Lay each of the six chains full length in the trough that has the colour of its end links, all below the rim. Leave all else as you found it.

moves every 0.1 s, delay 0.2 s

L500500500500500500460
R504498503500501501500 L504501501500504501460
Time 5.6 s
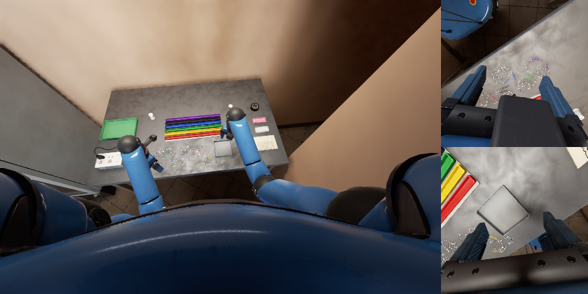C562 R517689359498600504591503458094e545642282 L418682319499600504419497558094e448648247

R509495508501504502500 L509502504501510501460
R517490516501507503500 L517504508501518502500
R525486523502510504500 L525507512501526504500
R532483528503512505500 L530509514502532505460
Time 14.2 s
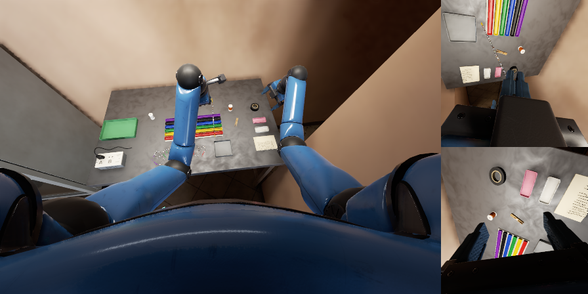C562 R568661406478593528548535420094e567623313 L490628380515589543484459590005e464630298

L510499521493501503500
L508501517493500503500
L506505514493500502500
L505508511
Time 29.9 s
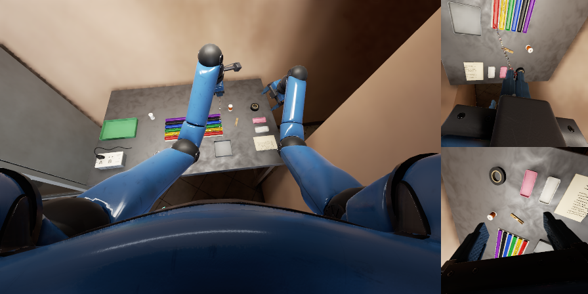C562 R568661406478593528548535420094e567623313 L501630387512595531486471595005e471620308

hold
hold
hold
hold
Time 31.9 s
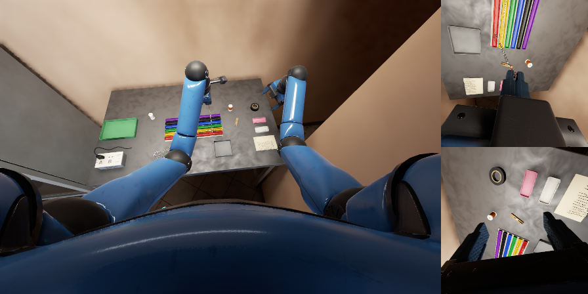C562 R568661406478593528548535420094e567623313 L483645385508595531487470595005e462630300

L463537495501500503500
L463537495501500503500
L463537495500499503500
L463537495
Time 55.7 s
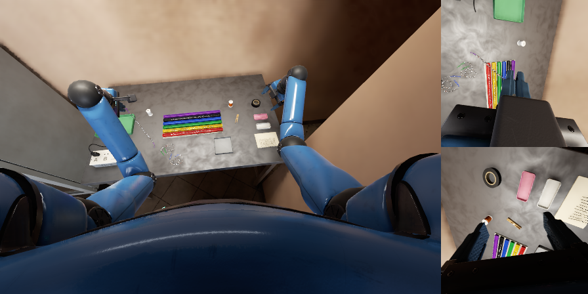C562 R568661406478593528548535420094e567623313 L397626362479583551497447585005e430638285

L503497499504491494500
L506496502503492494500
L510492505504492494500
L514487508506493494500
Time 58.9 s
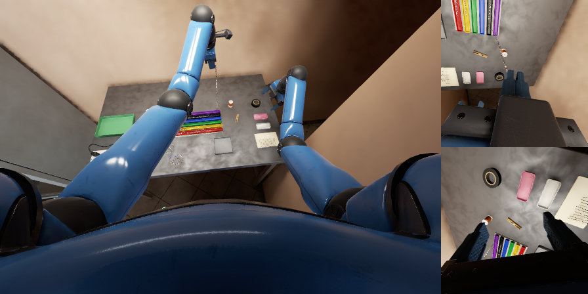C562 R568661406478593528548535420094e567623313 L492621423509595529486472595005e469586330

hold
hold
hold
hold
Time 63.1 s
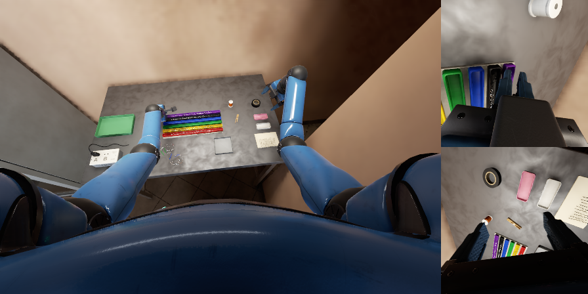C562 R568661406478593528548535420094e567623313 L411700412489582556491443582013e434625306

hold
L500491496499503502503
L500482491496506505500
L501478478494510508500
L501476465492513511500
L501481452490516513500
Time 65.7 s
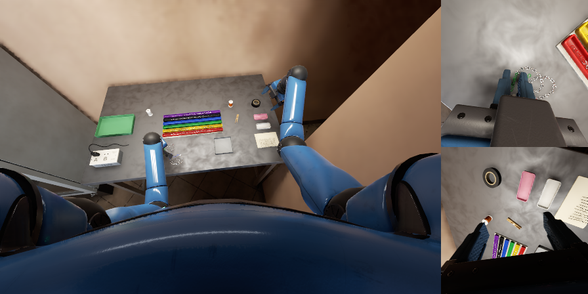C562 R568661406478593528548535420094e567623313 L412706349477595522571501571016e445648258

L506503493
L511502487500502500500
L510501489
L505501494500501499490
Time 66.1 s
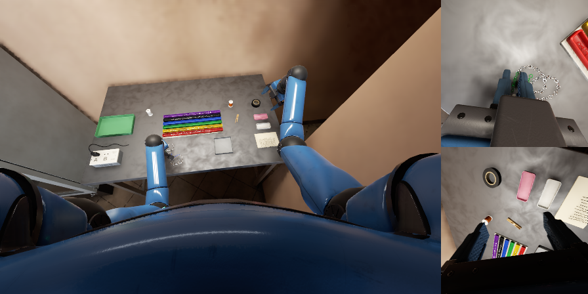C562 R568661406478593528548535420094e567623313 L414708347477595523572501570016e446648255

hold
hold
L500501500
hold
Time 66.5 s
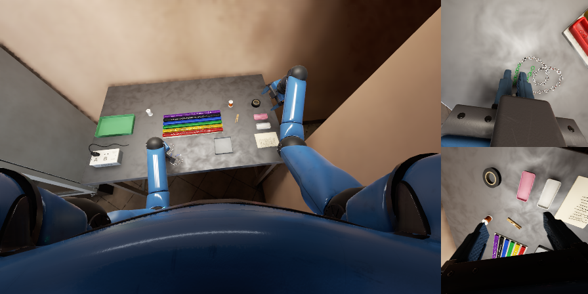C562 R568661406478593528548535420094e567623313 L416708345478595523572500569005e447648254

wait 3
L502490502
L504478504500501500500
L506465507500504500500
L509456508500508500500
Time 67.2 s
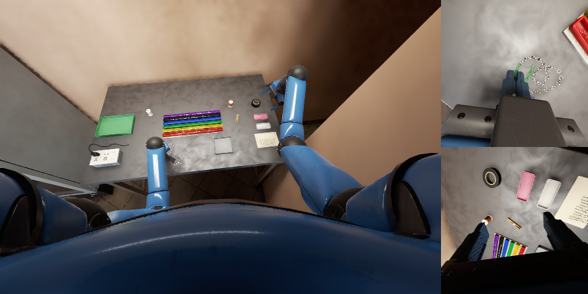C562 R568661406478593528548535420094e567623313 L416705346478595523572500569005e447648254

L512451510500511500500
L515451512499514500500
L516452514499516500500
L517452515501517501500
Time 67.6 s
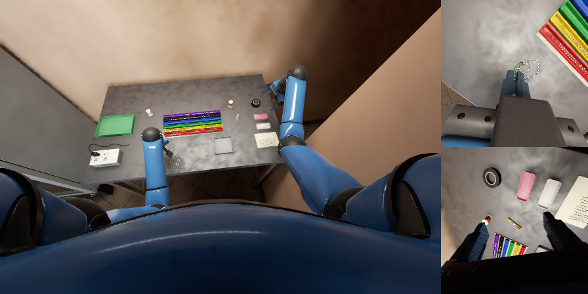C562 R568661406478593528548535420094e567623313 L421685350481595526581500559005e446648259

L518452516503518502500
L518452516505518502500
L518452515506518503500
L518452514507517503500
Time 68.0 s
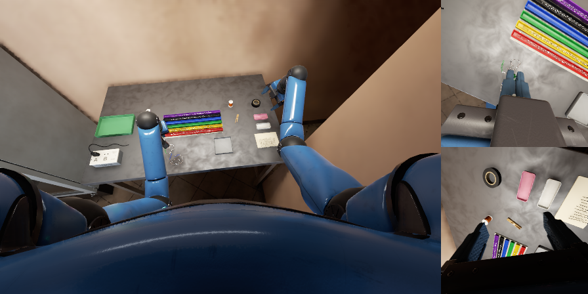C562 R568661406478593528548535420094e567623313 L428664356487594533594501535005e446646268

L517452514507516503500
L515454513507516504500
L512462511507515505500
L510471509507514505500
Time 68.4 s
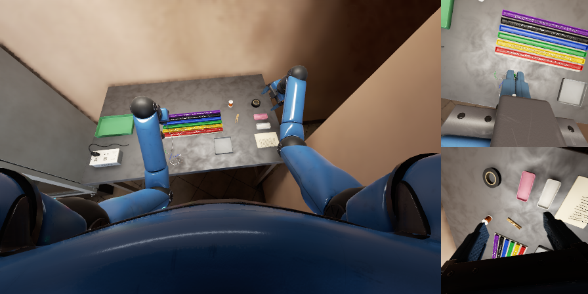C562 R568661406478593528548535420094e567623313 L436643363492589545599504510005e446643278

L508478506506513505500
L505483504504512506500
L502488502503511507500
L500491500503511507500
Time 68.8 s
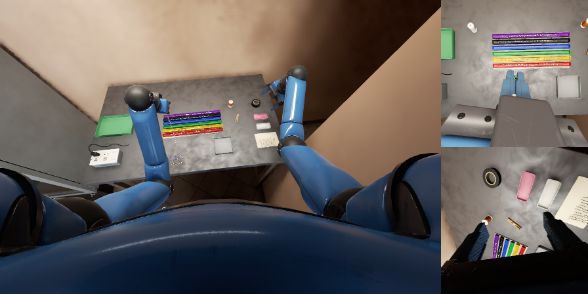C562 R568661406478593528548535420094e567623313 L440631366496584554599512490005e446641282

L500493500502510507500
L500494500502510507500
L500494500501510507500
L500495500500510507500
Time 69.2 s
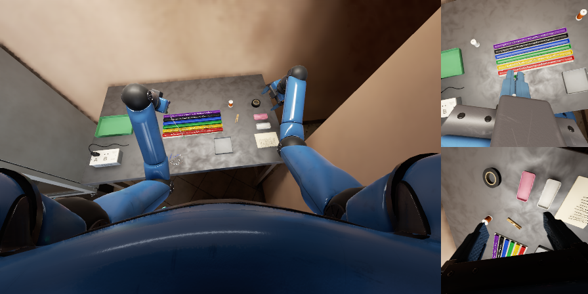C562 R568661406478593528548535420094e567623313 L441627366496581558594523474005e446641282

L500495500500510508500
L500496500501510508500
L503496501501511507500
L507495503501512507500
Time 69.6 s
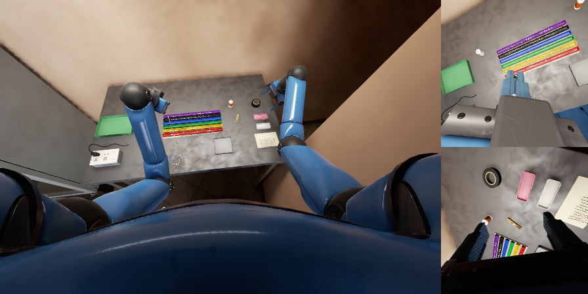C562 R568661406478593528548535420094e567623313 L441625367495580559585534461005e446641283

L511491506502512508500
L514487508503513508500
L517485510503514508500
L521485512502514508500
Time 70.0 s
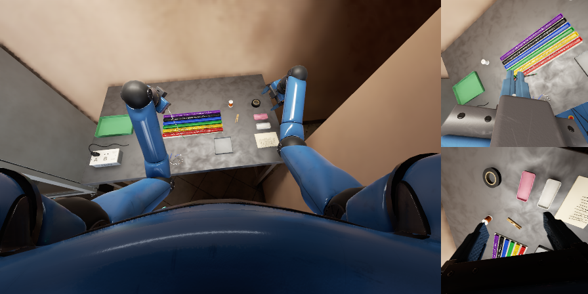C562 R568661406478593528548535420094e567623313 L444622369497578562572544447005e448640285

L526489515501515508500
L531494518499516507500
L534498520497516507500
L536499521497516506500
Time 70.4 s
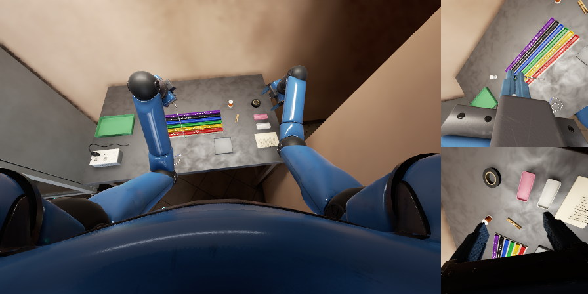C562 R568661406478593528548535420094e567623313 L454616375502577564552553434005e451636293

L538499522496514505500
L539499523494511504500
L539499522493508502500
L537500521493507501500
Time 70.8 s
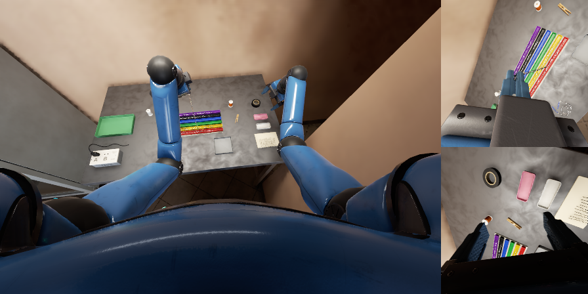C562 R568661406478593528548535420094e567623313 L471616384509582557531552421005e458629302

L535500520493506501500
L532499519493505502500
L528498516493504502500
L523499513493503502500
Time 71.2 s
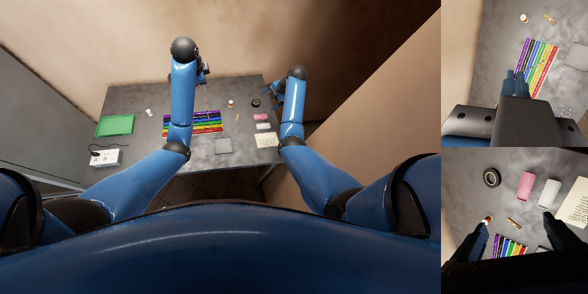C562 R568661406478593528548535420094e567623313 L487616394512588546521543412005e466618312

L518502510493502502500
L514505508493502502500
L511507506494501501500
L508508505496501501500
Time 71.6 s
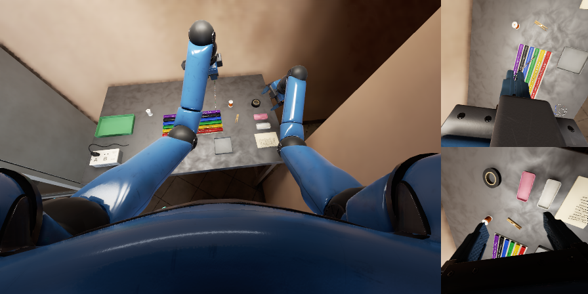C562 R568661406478593528548535420094e567623313 L496617400510593535515534407005e471609318

L504506502498501501500
L501501500499500500500
hold
hold
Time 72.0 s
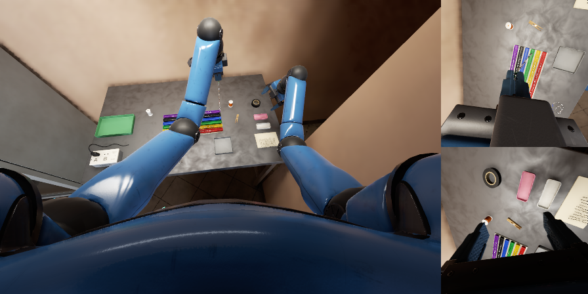C562 R568661406478593528548535420094e567623313 L499620401509595530514528405005e473606319

hold
hold
hold
L497501500
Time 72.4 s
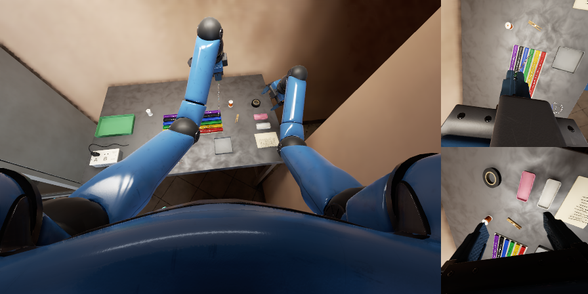C562 R568661406478593528548535420094e567623313 L499620401509595530514528405005e473606319

L494502499
L490505498
L487508498500500501500
L484512498
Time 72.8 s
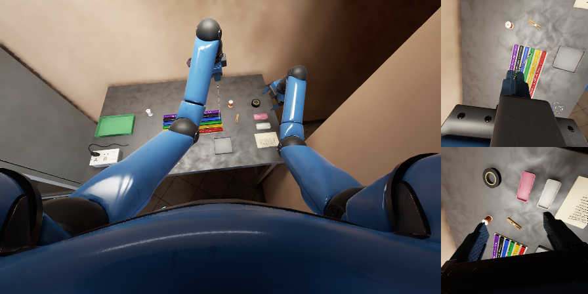C562 R568661406478593528548535420094e567623313 L497621401509595530514528405005e471607319

L481517498501500501500
L477522497501500501500
L473527496500500502500
L469532496500500502500
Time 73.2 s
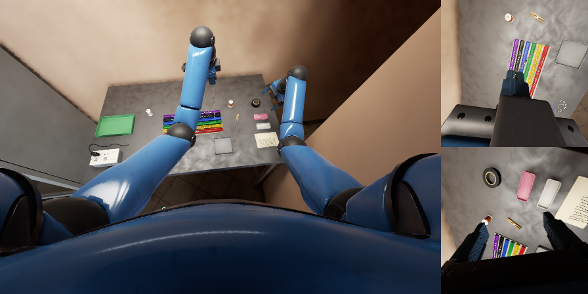C562 R568661406478593528548535420094e567623313 L490627400508595530514529405005e466613316

L465535496501499502500
L464537495
L463538495500500502500
L463537495500500503500
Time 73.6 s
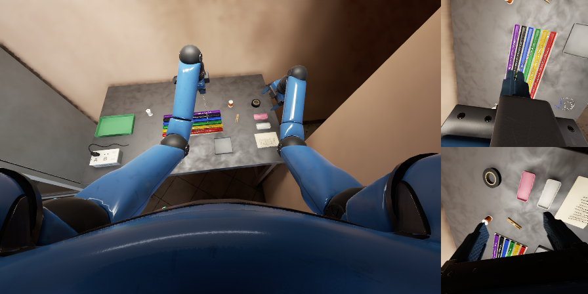C562 R568661406478593528548535420094e567623313 L476642399505595531513530406005e459622309

L463537495
L462537495501499502500
L462538495501499503500
L463537495500500503500
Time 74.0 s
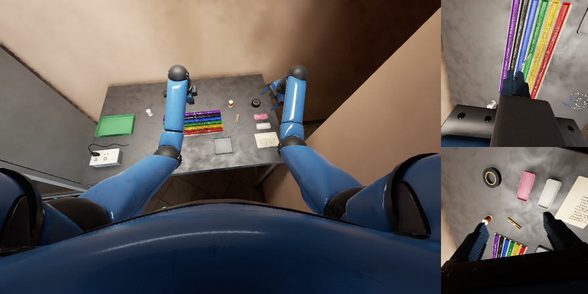C562 R568661406478593528548535420094e567623313 L459659397502595531513530406005e452629302

L463537496500500502500
L463537496500499502500
L463537495500499503500
L463537495500500503500
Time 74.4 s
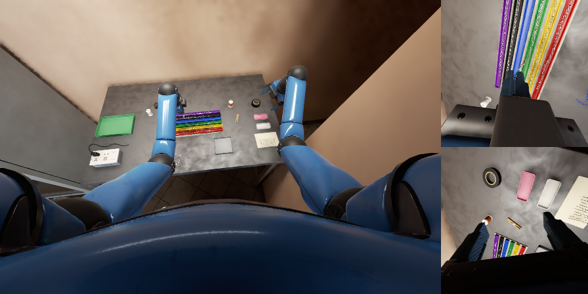C562 R568661406478593528548535420094e567623313 L442676395499595531512531406005e446633297

L464536495500500502500
L467534495500499502500
L471530496500499502500
L477522497500500502500
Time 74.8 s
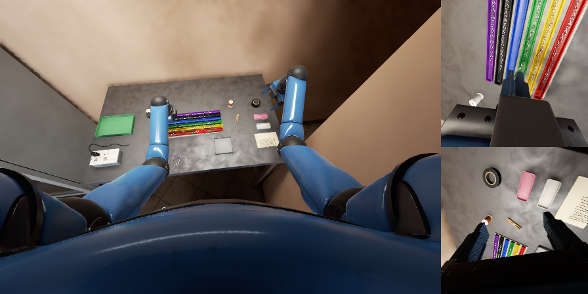C562 R568661406478593528548535420094e567623313 L426692393496595530512531406005e440634296

L485514498
L493506499
L498501499
hold
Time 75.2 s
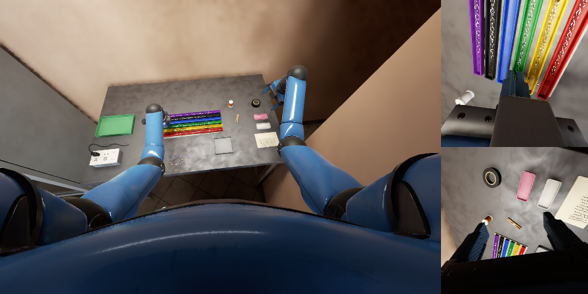C562 R568661406478593528548535420094e567623313 L418701391494595530511531406005e438633296

hold
hold
L500500500500500500508
hold
hold
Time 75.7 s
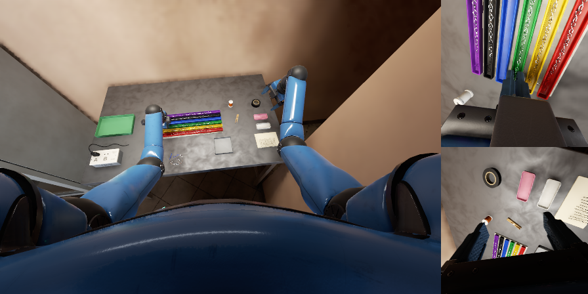C562 R568661406478593528548535420094e567623313 L417701391493595530511531406005e438633296

hold
hold
hold
L501491498501494498507
L502482494501487495500
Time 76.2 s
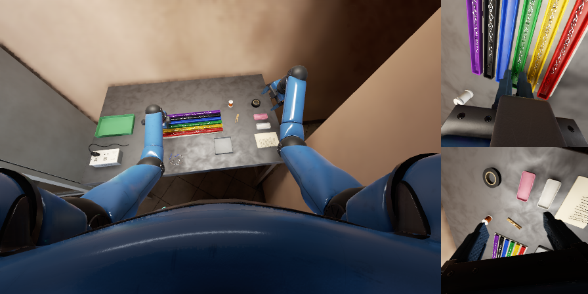C562 R568661406478593528548535420094e567623313 L417701391493595530511531406013e438633296

L504475483501479491500
L507472471502472488500
L510478459502466486500
L513487449501463485500
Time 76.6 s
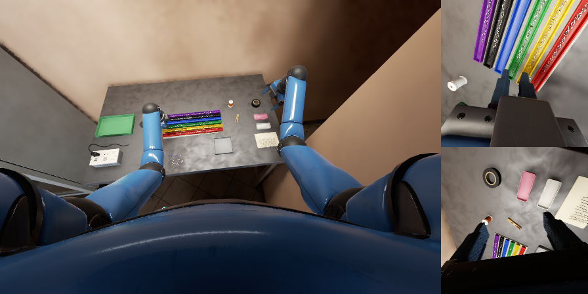C562 R568661406478594528548535420094e567623313 L419691384496595531543530415020e439638287

L514498445500462484500
L513507446500463484500
L512513452500466485500
L510516459499470487500
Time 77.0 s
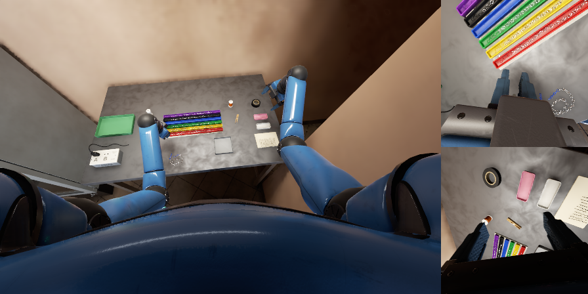C562 R568661406478593528548535420094e567623313 L425689362500595532587515453020e443646266

L507515471499478491500
L505511482499486494500
L503506491499493497500
L501502497500498499500
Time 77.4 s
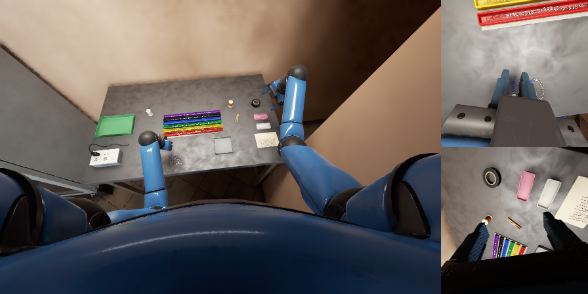C562 R568661406478593528548535420094e567623313 L429695348503595532599501486020e447648253

hold
hold
L500515500500500500500
L500529500500499500500
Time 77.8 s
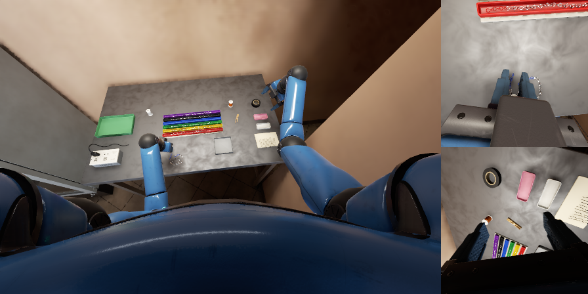C562 R568661406478593528548535420094e567623313 L429695347504595532599500488020e447648252

L500527500
L500518500
L500511500
L500506500
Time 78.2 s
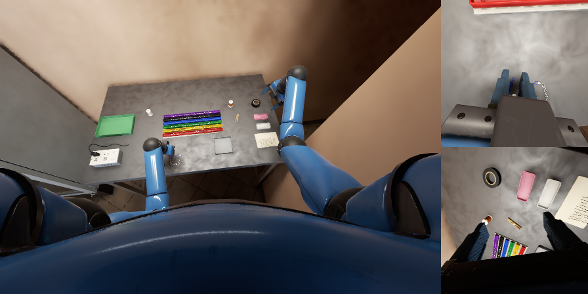C562 R568661406478593528548535420094e567623313 L429706348503595532599500489020e447648251

L500503499
hold
hold
L500501499499499500486
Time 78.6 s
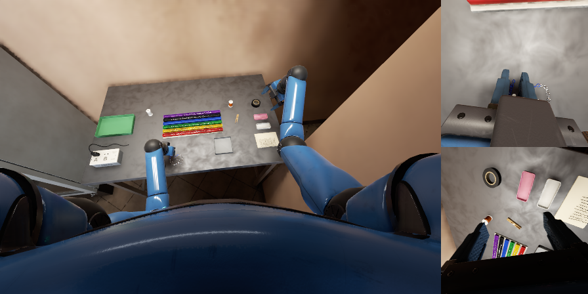C562 R568661406478593528548535420094e567623313 L429708348503595532599500489020e447648252

hold
L500501500500500500500
hold
L499501500
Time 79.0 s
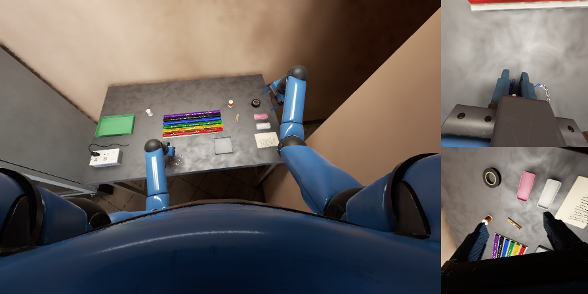C562 R568661406478593528548535420094e567623313 L429708348503595532599500489005e447648252

hold
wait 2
L502491502500501501500
L505478504500502501500
L511465507
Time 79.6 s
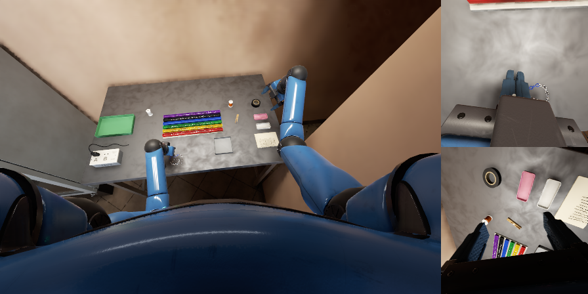C562 R568661406478593528548535420094e567623313 L429707348503595532599500489005e447648252

L516456510499500499500
L521452513499498498500
L524451516499497498500
L526452518499496498500
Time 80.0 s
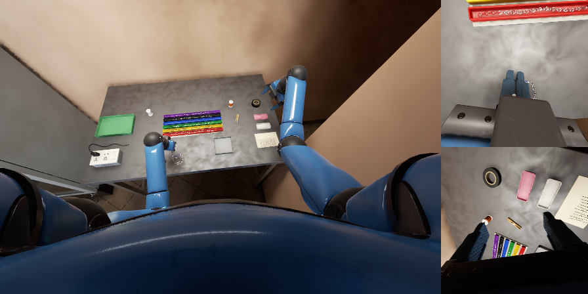C562 R568661406478593528548535420094e567623313 L435691351503595531599500488005e447648256

L528452519499494497500
L530451519501494496500
L530451520503494497500
L529451520505493497500
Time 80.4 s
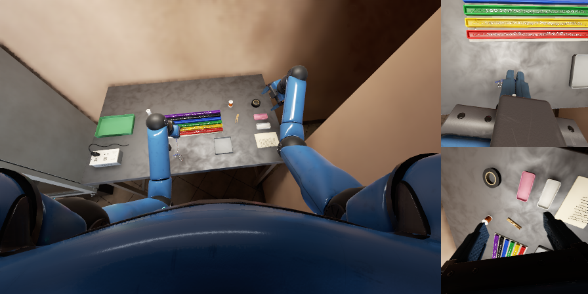C562 R568661406478593528548535420094e567623313 L447670359504595531600497496005e448645269

L529451519507493496500
L527451517507493495500
L523452515507492494500
L519461514506491493500
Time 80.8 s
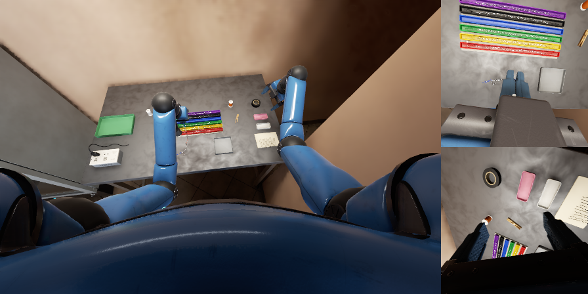C562 R568661406478593528548535420094e567623313 L460648368506592540599491506005e452641282

L516470511504490493500
L511478508503490493500
L506484505504489493500
L502488501503488492500
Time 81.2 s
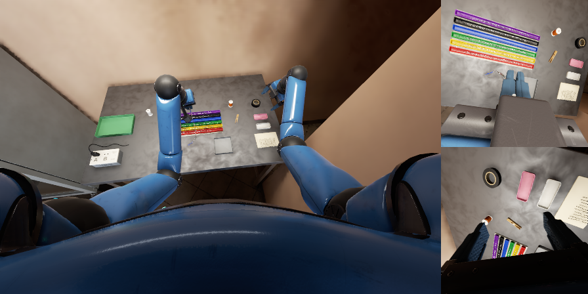C562 R568661406478593528548535420094e567623313 L468632373508588547596481519005e455637290

L499491499501488492500
L498493499501488492500
L498494499501488492500
L498495499501488492500
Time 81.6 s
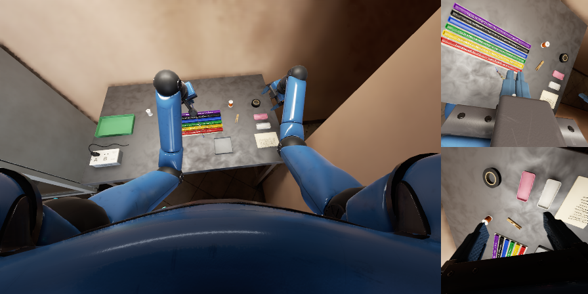C562 R568661406478593528548535420094e567623313 L468627374509585552588469535005e455637291

L498496499500488492500
L498497498500488492500
L498497498499488492500
L500496501499488492500
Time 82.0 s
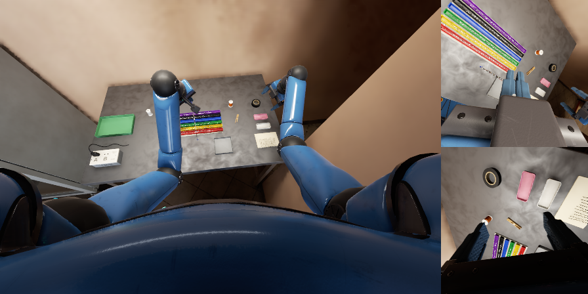C562 R568661406478593528548535420094e567623313 L468625374510583554576458550005e455637290

L502495504500488491500
L505492506501489491500
L507488509501489491500
L510485512500490492500
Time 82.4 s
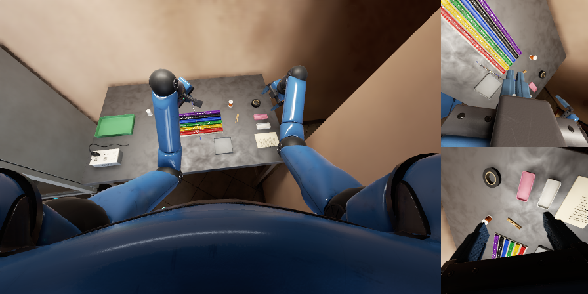C562 R568661406478593528548535420094e567623313 L468623375510582556559450563005e455636292

L511486515498490492500
L514491519496490492500
L517496522493491493500
L519499524492491494500
